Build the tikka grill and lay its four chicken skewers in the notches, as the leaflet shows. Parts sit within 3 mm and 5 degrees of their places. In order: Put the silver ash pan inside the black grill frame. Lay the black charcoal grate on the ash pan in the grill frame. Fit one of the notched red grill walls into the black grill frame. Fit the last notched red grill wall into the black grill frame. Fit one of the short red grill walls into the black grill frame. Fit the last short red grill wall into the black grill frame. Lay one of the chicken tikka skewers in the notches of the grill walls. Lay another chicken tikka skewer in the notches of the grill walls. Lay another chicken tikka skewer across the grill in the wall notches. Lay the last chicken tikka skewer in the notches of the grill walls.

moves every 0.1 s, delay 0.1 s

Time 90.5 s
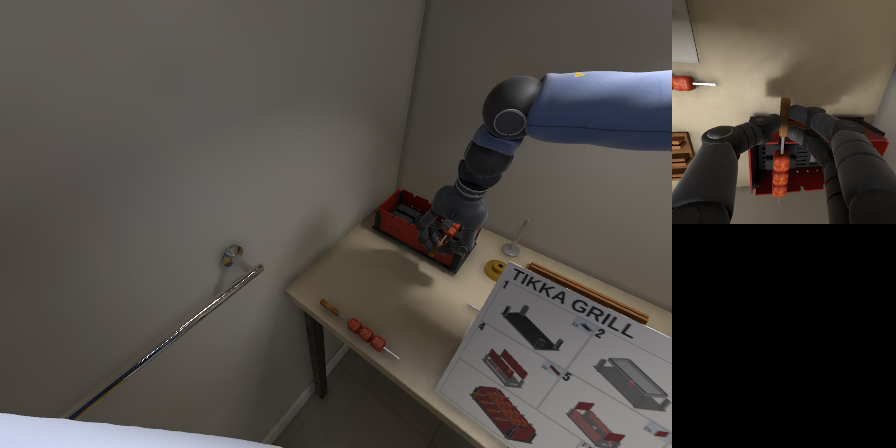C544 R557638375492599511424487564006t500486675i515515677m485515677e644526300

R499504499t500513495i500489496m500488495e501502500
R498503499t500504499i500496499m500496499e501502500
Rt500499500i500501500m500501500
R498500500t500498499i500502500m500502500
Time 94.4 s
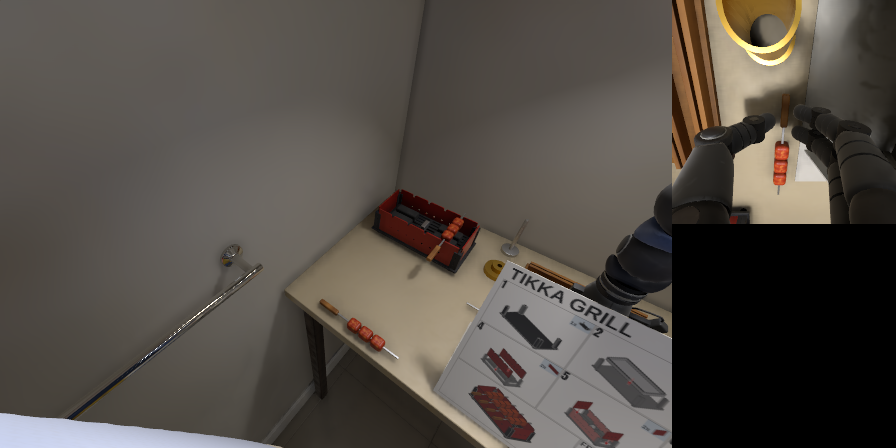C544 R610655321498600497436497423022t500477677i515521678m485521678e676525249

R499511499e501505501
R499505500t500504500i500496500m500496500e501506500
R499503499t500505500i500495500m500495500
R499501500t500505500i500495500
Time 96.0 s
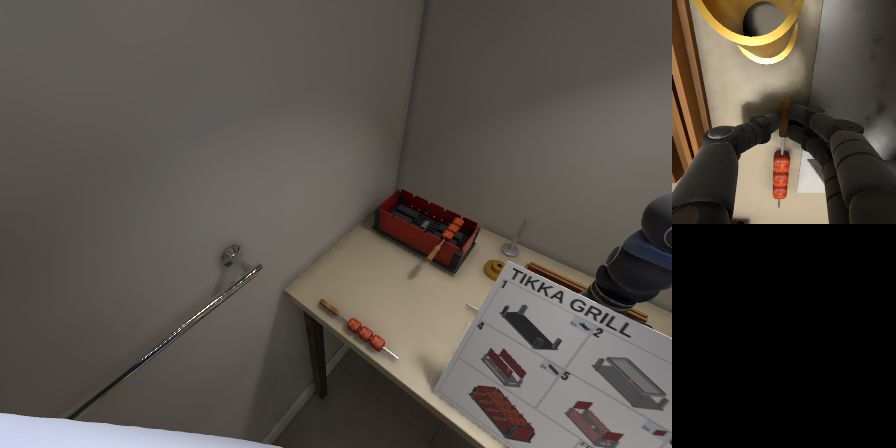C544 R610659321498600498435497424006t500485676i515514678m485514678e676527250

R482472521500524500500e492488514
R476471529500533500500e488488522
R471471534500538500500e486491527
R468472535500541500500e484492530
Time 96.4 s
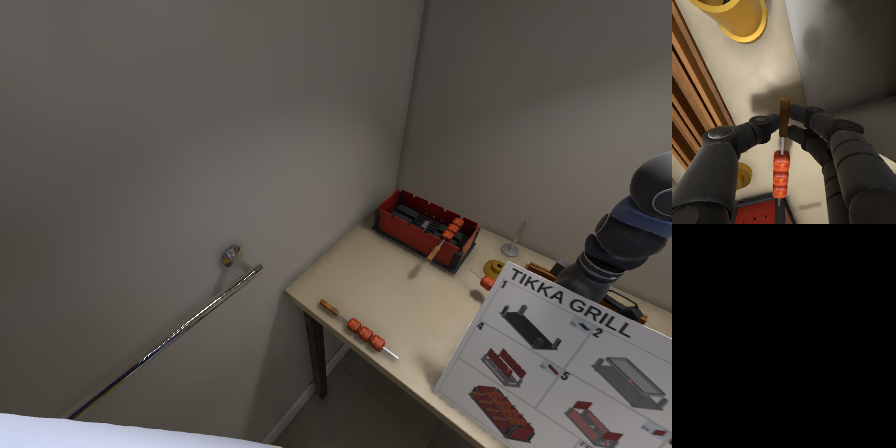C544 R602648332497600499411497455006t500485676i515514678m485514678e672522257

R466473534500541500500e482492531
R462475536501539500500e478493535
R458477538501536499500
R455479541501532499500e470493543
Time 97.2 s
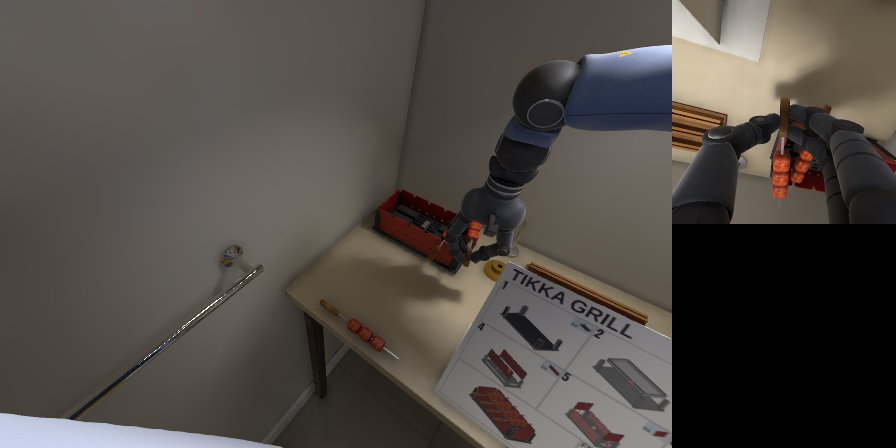C544 R567631365498600502413497548006t500485676i515514678m485514678e647510291

R460502536502511499500e466509536
R466507529502508500500e471512530
R473509522501506500500e477512523
R482508515501504500500e485510515
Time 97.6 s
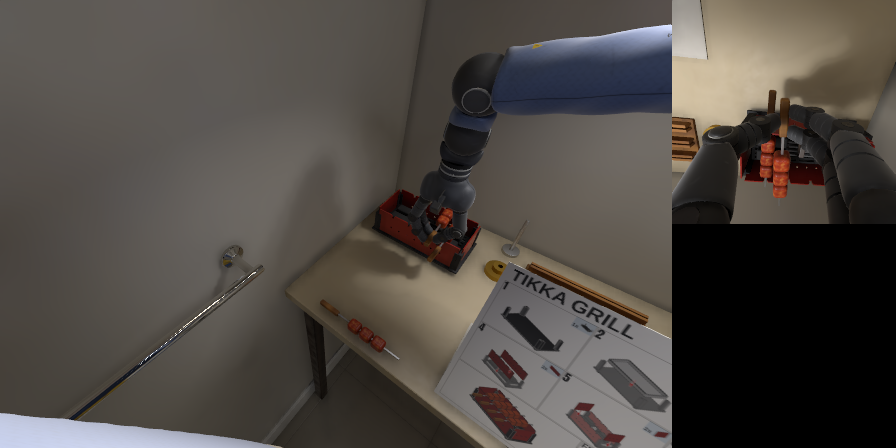C544 R552633379499600503421497561006t500485676i515514678m485514678e631513307

R489505509502503500500
R494502503
hold
hold
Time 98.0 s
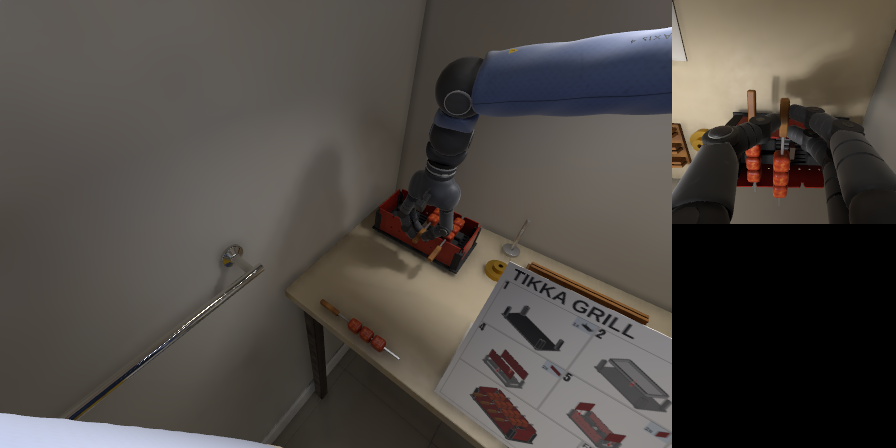C544 R548635383499600504423496564006t500485676i515514678m485514678e626515312

R499499500
hold
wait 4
R498503499500501499500
R497507499501501498500
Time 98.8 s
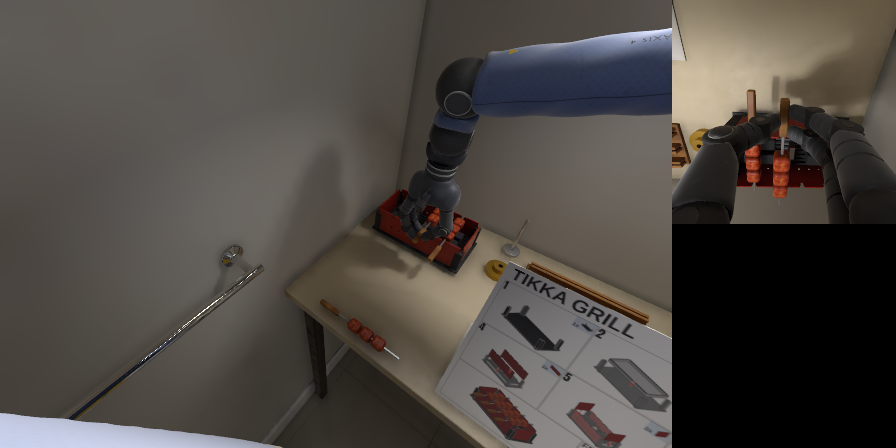C544 R548635383499600505423496564006t500485676i515514678m485514678e626515312

R497509499501501498500
R497509500501501499500
R498508500
R499506499t500515493i500488495m500488495
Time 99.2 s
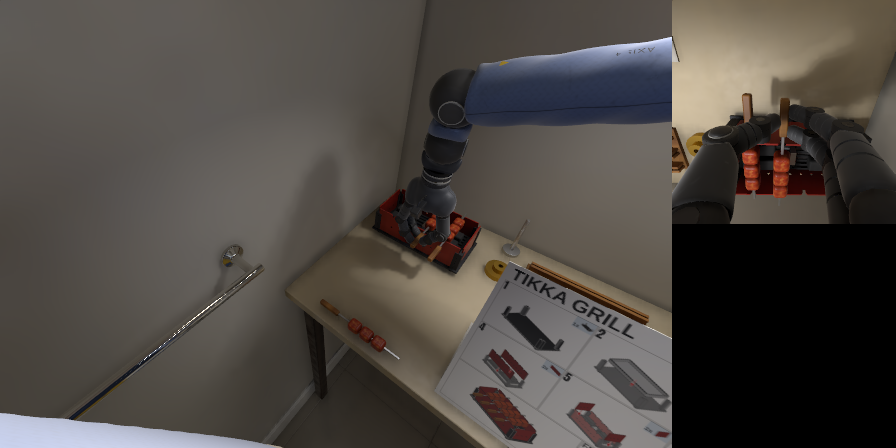C544 R547640383500600505424497565006t500485676i515514678m485514678e625517313

R499505499t500505498i500496499m500496499
R498504499t500499500i500501500m500501500
Rt500498500i500502500m500502500
Rt500497500i500503500m500503500
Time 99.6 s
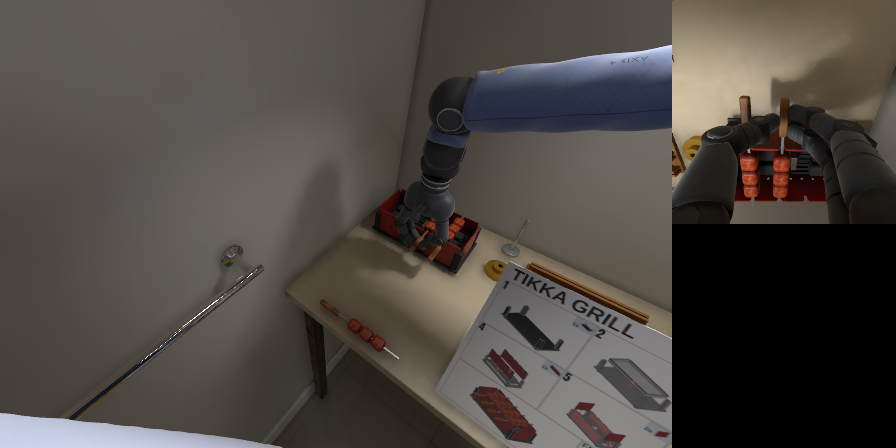C544 R547642383500600505424497565009t500484676i515515678m485515678e625520314

R499499500t500497500i500503500m500503500
Ri500503500
Rt500498500m500502500
R499496500i500502500
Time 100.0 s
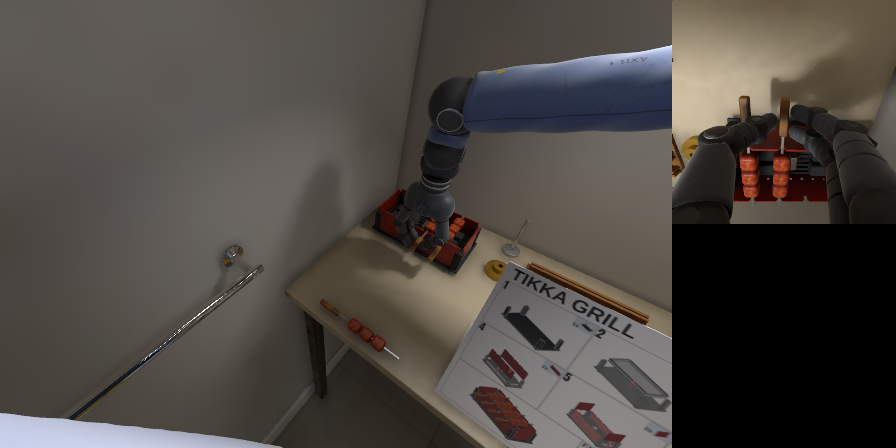C544 R547642383500600506424497565015t500480676i515518678m485518678e625520314

R499489499t500499500m500501500
R504483498t500499500m500501500
R515480494e512487487
R530481489t500498500i500502500m500502500e523487478
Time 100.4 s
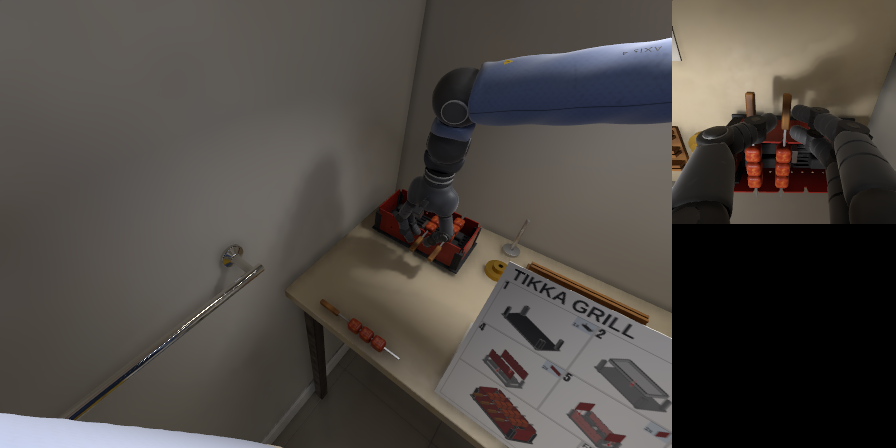C544 R548638383501600506424497565018t500479676i515519678m485519678e626517312

R546487484t500498500e533492470
R555496480e539498465
R558499478500499500500e541501461
R558501477e538503461
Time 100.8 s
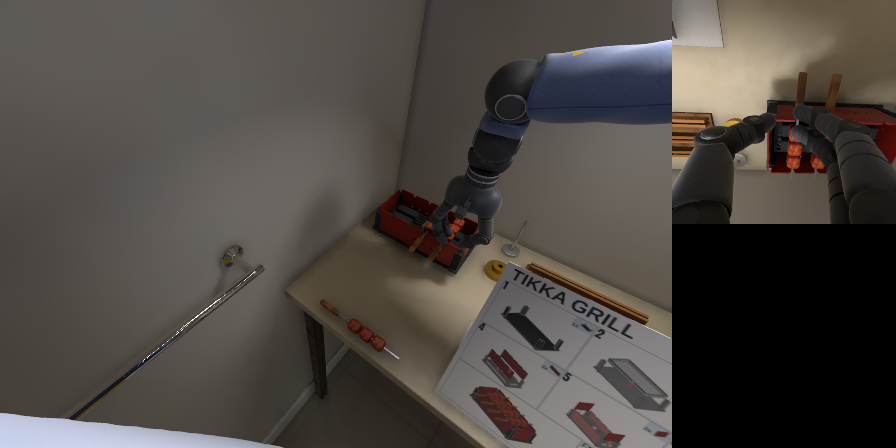C544 R570634376500600506424496565021t500477676i515521678m485521678e639513300

R557503477e536504460
R557504478500499499500e534504459
R557505478e531506460
R557505478499499500500e529507460
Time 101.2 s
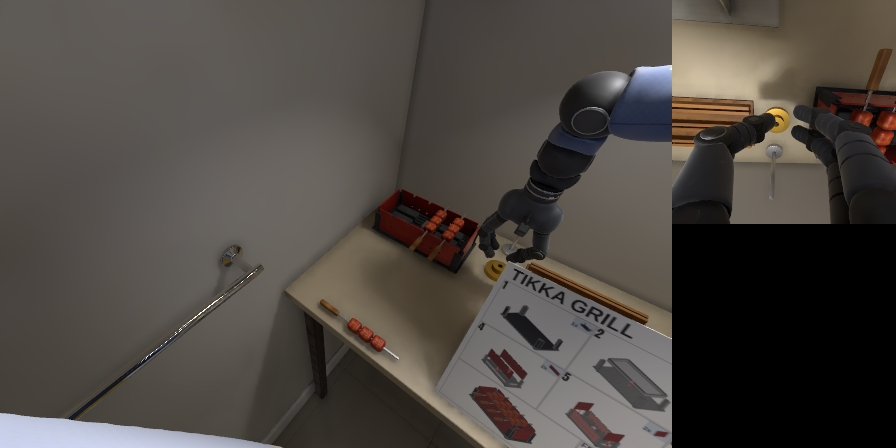C544 R592635367500600506423496564022t500477676i515521678m485521678e655514282

R558505478499499500500e527507459
R558505479500499499500e524507460
R558506479e522509461
R557506479e520508461
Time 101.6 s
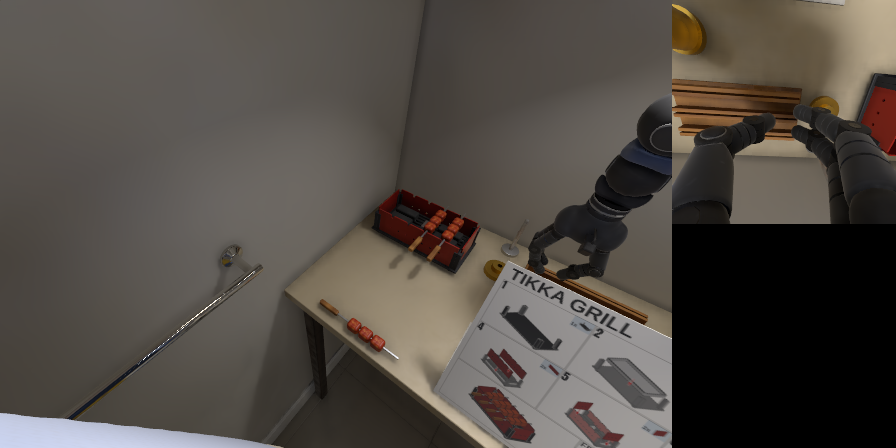C544 R618638358500600506422496563022t500477676i515521678m485521678e667516263

R556506479e518508462
R557505478500499499500e516508463
R557505479e514509466
R558506478e513510466
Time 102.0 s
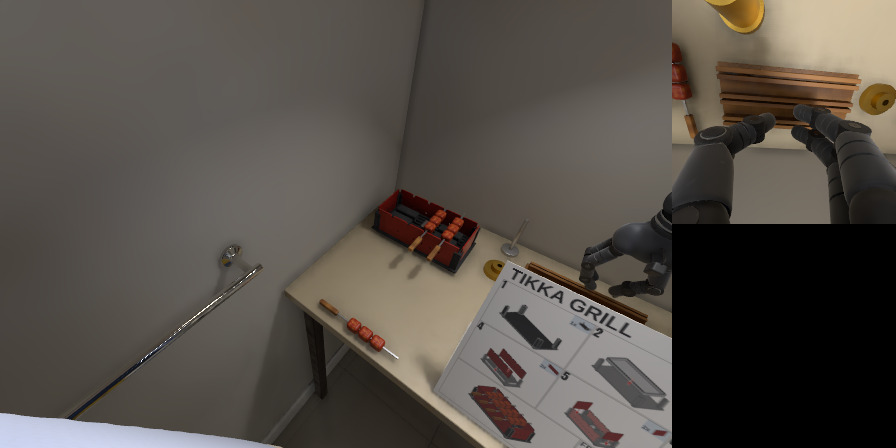C544 R647642347500600506422496562022t500477676i515521678m485521678e675519246

R558506479500499499500e511509469
R556507479e509509472
R552506480e507509477
R545505482e506509480
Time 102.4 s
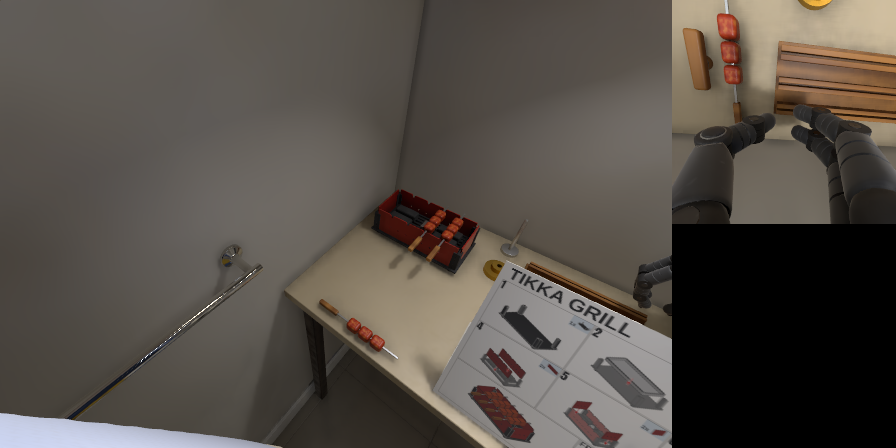C544 R669645340500600506421496561022t500477676i515521678m485521678e680523232

R536504487e504507487
R527504490500500499500e503506491
R517502493e502504495
R509500496e501503498
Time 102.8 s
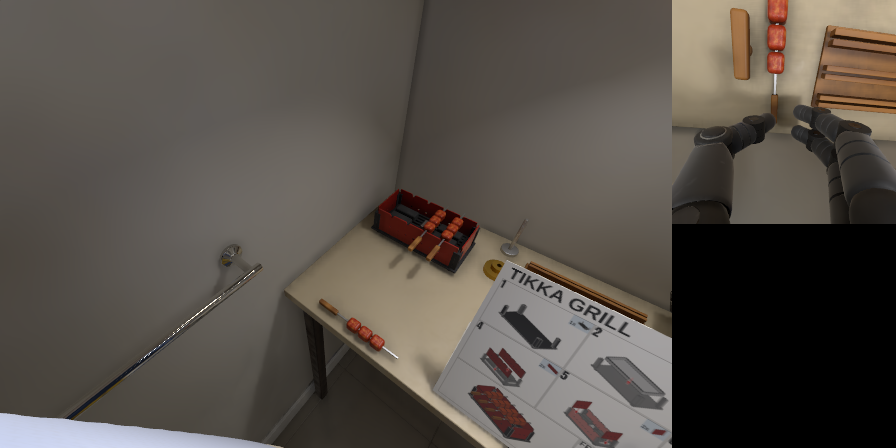C544 R687648333500600506421496561022t500477676i515521678m485521678e681525225

Re500502501
hold
R499498500
hold
hold
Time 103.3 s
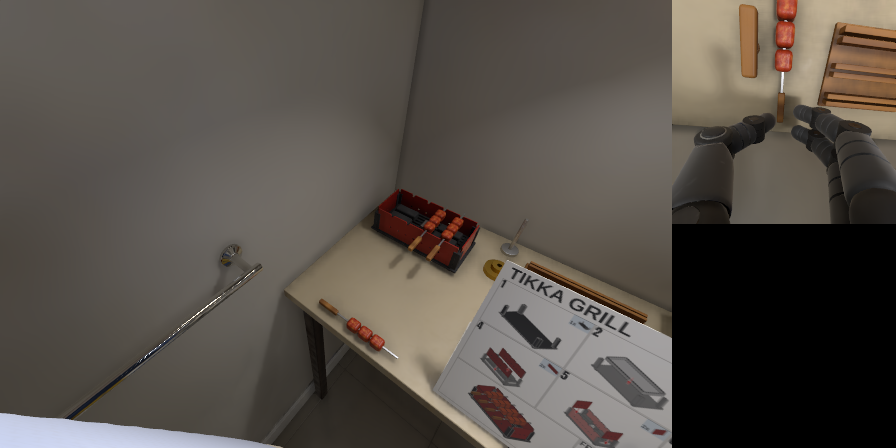C544 R689648332501600506421497561022t500477676i515521678m485521678e682525225

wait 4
R498503498
R499509497500499500500
R499515497e504518499
R499518497e505524498
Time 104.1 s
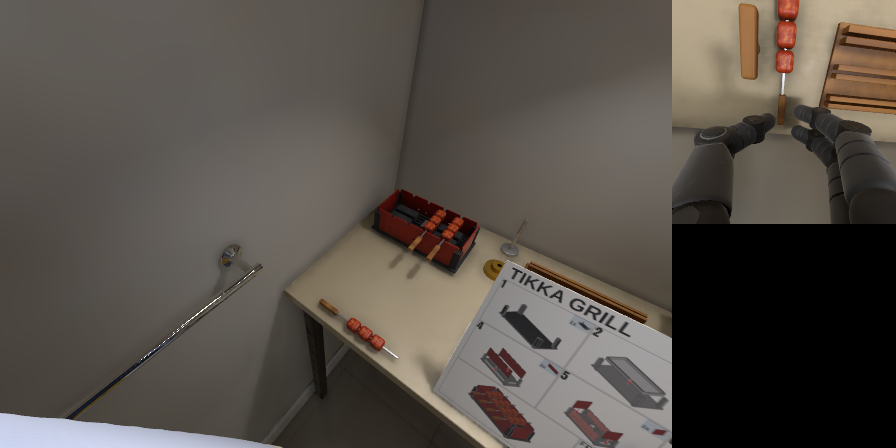C544 R689650332501600506421497561022t500477676i515521678m485521678e682526225

R499519497
R499516499
R498510500
R498505500t500504500i500496500m500495500
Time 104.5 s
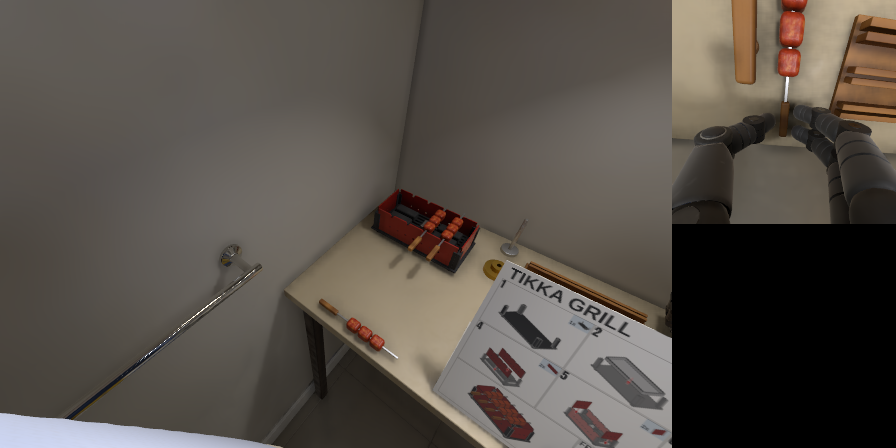C544 R689659331500600506420497560022t500477676i515521678m485521678e683534225

R499502499t500505500i500495500
R499501499i500495500m500494500
Rt500504500i500495500m500494500
Rt500504500i500495500m500494500
